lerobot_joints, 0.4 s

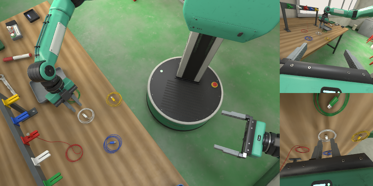R joints 16 71 -22 93 97 -72 118, 531 -491 60, 18 44 -88, -92 39 1, 24. L joints 26 33 -25 110 109 -68 127, 508 70 207, -7 -98 -19, -100 6 6, 110. Torso joints 623. Camera 747 -146 871, -40 -11 -91, -29 96 1
{"right_j1.pos": 15.9, "right_j2.pos": 71.3, "right_j3.pos": -22.0, "right_j4.pos": 93.2, "right_j5.pos": 96.9, "right_j6.pos": -71.6, "right_j7.pos": 118.0, "right_grip.pos": 22, "left_j1.pos": 25.6, "left_j2.pos": 33.1, "left_j3.pos": -25.4, "left_j4.pos": 110.0, "left_j5.pos": 109.0, "left_j6.pos": -67.6, "left_j7.pos": 127.1, "left_grip.pos": 100, "t1.pos": 622.6}

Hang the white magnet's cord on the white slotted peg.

{"right_j1.pos": 15.9, "right_j2.pos": 70.9, "right_j3.pos": -22.4, "right_j4.pos": 93.2, "right_j5.pos": 96.2, "right_j6.pos": -71.3, "right_j7.pos": 118.3, "right_grip.pos": 22, "left_j1.pos": 25.6, "left_j2.pos": 33.1, "left_j3.pos": -25.4, "left_j4.pos": 110.0, "left_j5.pos": 109.0, "left_j6.pos": -67.6, "left_j7.pos": 127.1, "left_grip.pos": 100, "t1.pos": 622.5}
